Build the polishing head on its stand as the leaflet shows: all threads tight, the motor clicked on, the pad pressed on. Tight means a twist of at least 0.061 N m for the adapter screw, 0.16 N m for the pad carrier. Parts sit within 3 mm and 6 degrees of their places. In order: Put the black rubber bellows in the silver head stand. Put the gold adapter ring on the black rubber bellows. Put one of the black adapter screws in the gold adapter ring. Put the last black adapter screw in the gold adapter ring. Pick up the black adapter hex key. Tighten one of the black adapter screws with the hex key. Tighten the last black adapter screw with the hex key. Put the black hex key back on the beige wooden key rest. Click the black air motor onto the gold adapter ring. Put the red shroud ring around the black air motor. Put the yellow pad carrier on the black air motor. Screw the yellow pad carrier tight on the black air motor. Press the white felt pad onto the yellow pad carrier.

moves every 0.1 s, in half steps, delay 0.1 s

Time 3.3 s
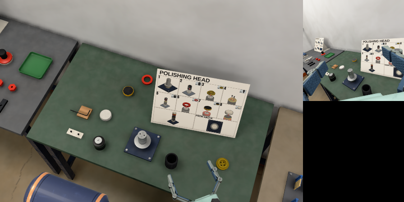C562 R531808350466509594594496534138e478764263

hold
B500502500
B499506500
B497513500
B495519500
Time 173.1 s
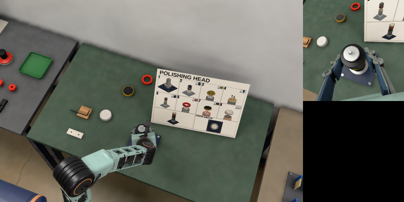C562 R486865410492576564599500512055e442751325

hold
R499500498500500500500
hold
hold
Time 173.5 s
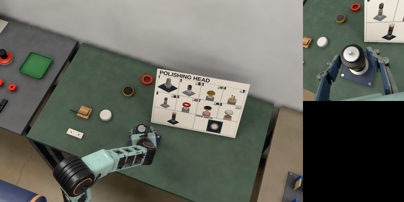C562 R486865410492576565599500512071e442751325

R500502500
hold
hold
R501476489
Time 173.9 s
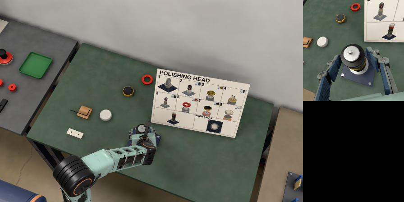C562 R486865410492576564599501512071e442751325

R501452489500502500509
R493444521502506499500
R487452564500510500500
R481466592500514500500
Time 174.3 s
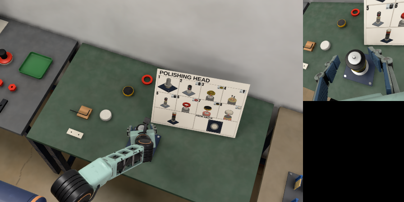C562 R486857410493576565599500510080e442750315

R480474603502514499500
R478476607503514500500
R478478607503516500500e473510568
R477478606504516499500e467514570
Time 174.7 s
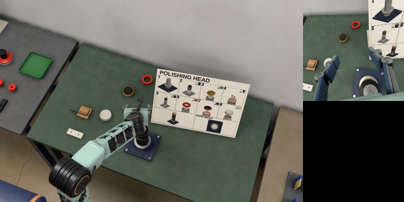C562 R481850435501576565600501498080e439751324

R477478606504514499500
R478478607504514499500
R479480604503514497500
R479480604503516497500
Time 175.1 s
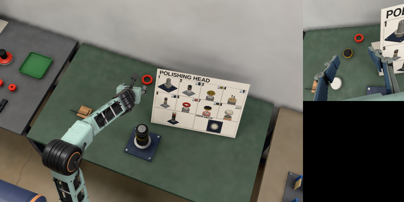C562 R475845458508575566599500487080e431755341

R480484609503516500500
R487498605503518500500
R496514603504520499500
R504542594504520499500
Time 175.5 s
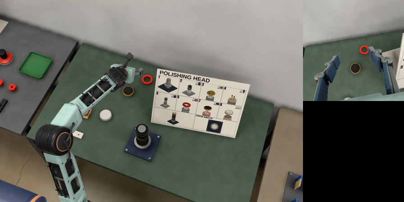C562 R472844481517575564597500474080e420766359

R520566576504522499500
R533586548504520499500
R540594524504518499500
R544600511504516499500
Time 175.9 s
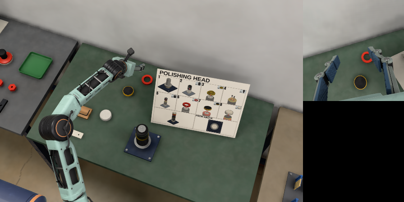C562 R476859496527574562592500460080e415783377

R545604505503514497500
R544600501502514499500
R538592503502514499500
R529578505502510499500
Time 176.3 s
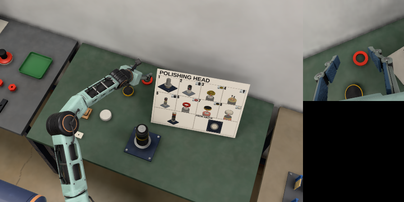C562 R485880497534573560586500450080e417795386

R519558508502506499500
R511528504
hold
hold
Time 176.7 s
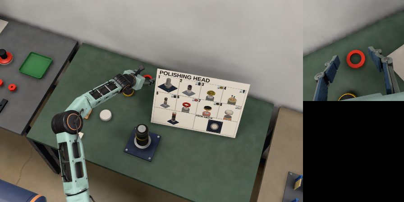C562 R488891499537572559584500446080e419804391

hold
R503520503498500501500
R505540506
R506544508
R506532508
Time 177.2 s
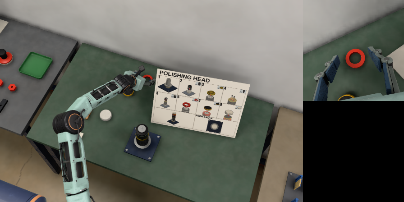C562 R489895499537573558584500446080e420806392

R502516506501500502500
hold
hold
hold
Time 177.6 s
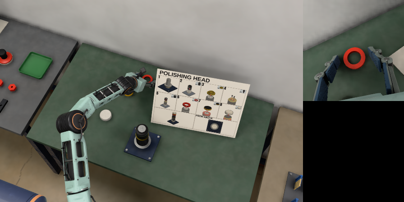C562 R490900500537573558584501446080e422809394

R500500500500500500469
hold
hold
hold
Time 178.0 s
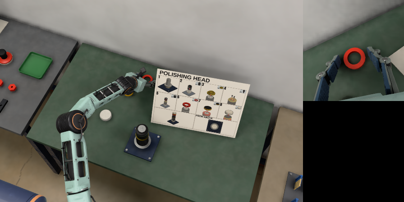C562 R490899500537573558584501446076e422809394

hold
hold
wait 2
Re493506501
hold
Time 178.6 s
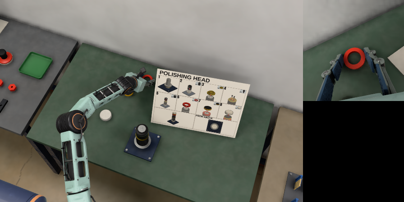C562 R490899500537573558584501446058e422809394

Re484514503
R502492499e477514500
R497468497e479496493
R496444485500496500500e486464483
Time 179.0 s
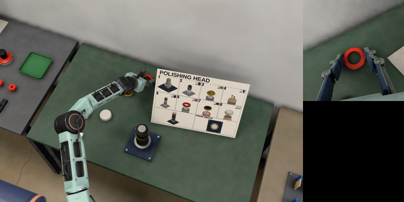C562 R490899500536573558584501446058e418811394

R492428461500490500500e498416463
R486426437500486500500e513386446
R481428425498484501500e529376431
R480430424498482501500
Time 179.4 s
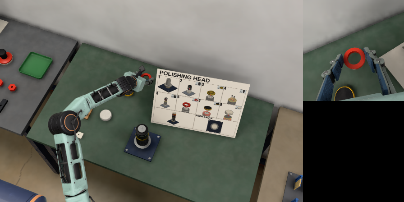C562 R488885492533572561588501452058e418795386

R480430424498480501500
R480434424497480500500
R482434420497480500500
R484436416498480501500
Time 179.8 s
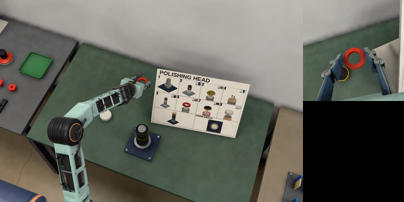C562 R483869476524572565594501465058e427771367

R488442415498480501500
R493448411498480501500
R497452407498480501500
R501458402498480501500
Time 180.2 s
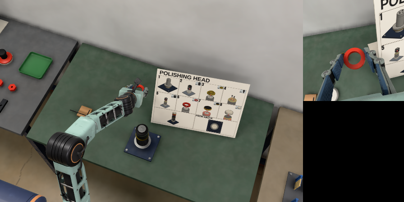C562 R480855457514572568598501479058e433757346

R505468401498480501500
R510474400498480501500
R517480397498480501500
R519486395497480500500
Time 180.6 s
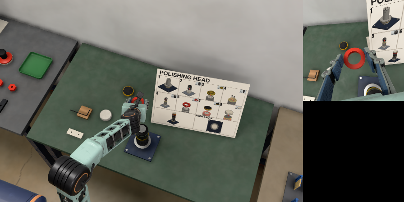C562 R481847435503571570600501494058e439751323

R520494400497482500500
R516504415498484501500
R509518441498486501500
R506526469497492500500
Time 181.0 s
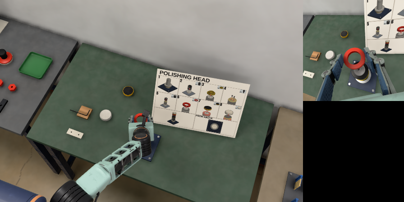C562 R485845414494571570600501508058e443750306

R506518488
hold
R502500499500500500500
hold
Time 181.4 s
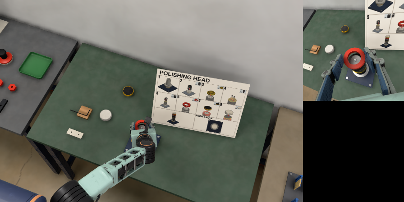C562 R486849410491572569599501512058e443750307

hold
R500506500
R500514497499500498500
R499518498
